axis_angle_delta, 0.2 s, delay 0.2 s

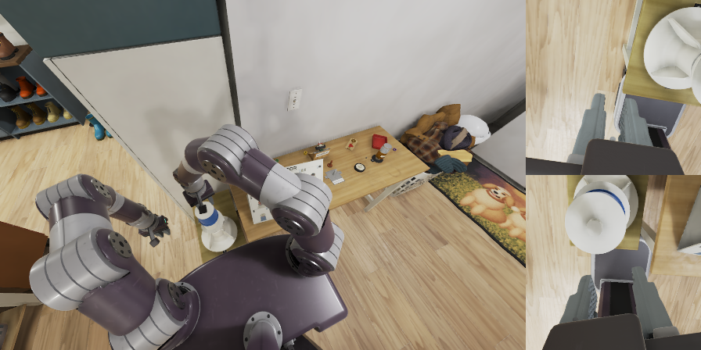R 389 76 287, 2 1 -100, 25 -97 -1, 38. L 401 302 140, 1 0 -100, 0 -100 0, 18. Base. Camera 9 -25 949, 53 -21 -82, -37 -93 0

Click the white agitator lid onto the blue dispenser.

right position: -0.2 -0.1 0.1; rotation: -0.42 0.91 -0.07 0.4
left position: 0.0 0.0 0.0; rotation: 0.74 0.67 0.05 0.1
base: 0.0 0.0 0.0
